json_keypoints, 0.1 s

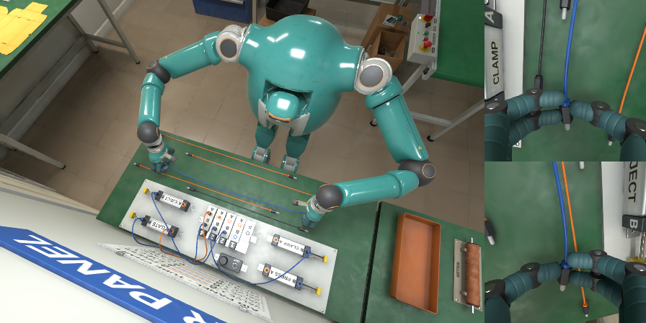R 442 -405 70, 12 -3 -99, 99 -10 12, 6, tips 0 -13 129, 12 10 130, -12 11 131. L 433 210 71, 5 -4 -100, -99 -10 -5, 5, tips 0 13 130, 12 -8 130, -12 -11 131. Base. Camera 651 75 955, -35 -19 -92, -36 93 -5
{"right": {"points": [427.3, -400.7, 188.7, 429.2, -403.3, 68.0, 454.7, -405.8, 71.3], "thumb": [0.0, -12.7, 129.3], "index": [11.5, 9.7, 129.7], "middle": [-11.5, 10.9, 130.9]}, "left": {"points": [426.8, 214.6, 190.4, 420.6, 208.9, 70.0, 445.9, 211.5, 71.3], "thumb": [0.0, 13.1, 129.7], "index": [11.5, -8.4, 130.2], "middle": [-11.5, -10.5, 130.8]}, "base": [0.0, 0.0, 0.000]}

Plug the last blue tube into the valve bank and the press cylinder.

{"right": {"points": [432.2, -378.0, 229.3, 451.6, -376.5, 110.5, 470.7, -379.9, 115.2], "thumb": [0.0, -7.7, 126.2], "index": [11.5, 6.6, 127.8], "middle": [-11.5, 4.9, 127.7]}, "left": {"points": [440.6, 243.4, 231.8, 444.0, 224.5, 112.9, 463.7, 227.7, 114.7], "thumb": [0.0, 7.2, 126.6], "index": [11.5, -4.6, 128.2], "middle": [-11.5, -4.6, 127.9]}}
